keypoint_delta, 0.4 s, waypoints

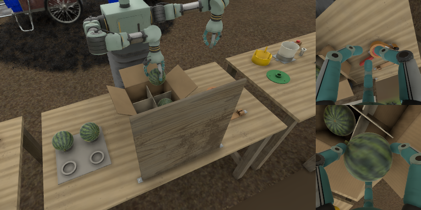R -22 711 907, 5 99 -11, -40 12 91, 94, tips 0 -54 147, 47 27 147, -48 29 147. L 307 613 1065, 0 100 0, 92 0 38, 28, tips 0 22 146, 19 -11 147, -19 -11 147. Base. Camera 921, -2 73 68, 100 2 0

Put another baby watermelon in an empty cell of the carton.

R496574499494503513504499486t500537492i455472483m545473485 L500500500499500500499500500t500501500i500499499m500500500 B500500500
